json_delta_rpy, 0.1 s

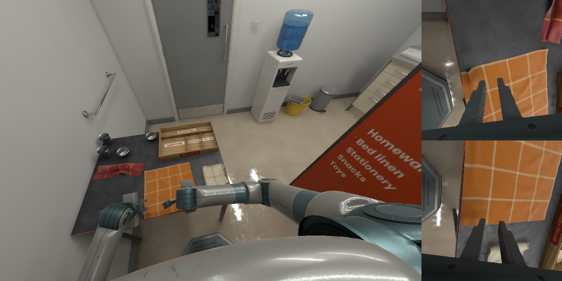R 404 36 880, 38 0 -92, 92 1 38, 27. L 398 270 878, 40 0 -92, 92 2 40, 24. Base. Head -12 50. Camera 128 -15 1634, 62 -13 -77, -21 -98 0

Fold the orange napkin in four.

{"right": {"position": {"x": 8.2, "y": 2.8, "z": -1.3}, "rotation": {"roll": -0.1, "pitch": 1.8, "yaw": 0.2}, "grip": 0.22}, "left": {"position": {"x": 7.8, "y": -1.0, "z": -0.9}, "rotation": {"roll": -0.1, "pitch": 2.1, "yaw": 0.2}}}
